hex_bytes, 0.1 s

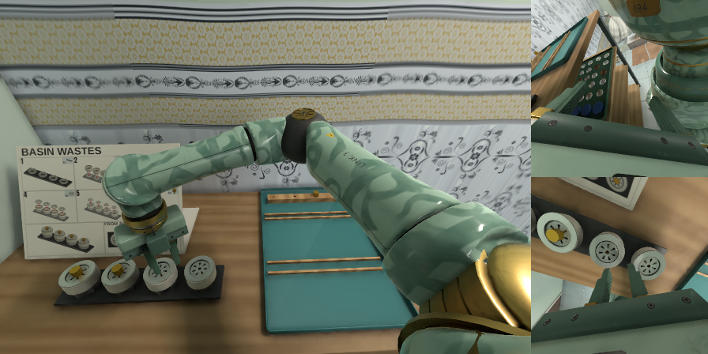R -210 401 287, 0 100 0, 81 0 59, 29. L -142 523 9, 84 45 30, -6 63 -77, 110. Base. Head -43 33. Camera 505, 0 54 84, 100 0 0

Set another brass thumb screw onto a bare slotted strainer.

800800800800800800BD78008008008008008000007AA7A4809800800
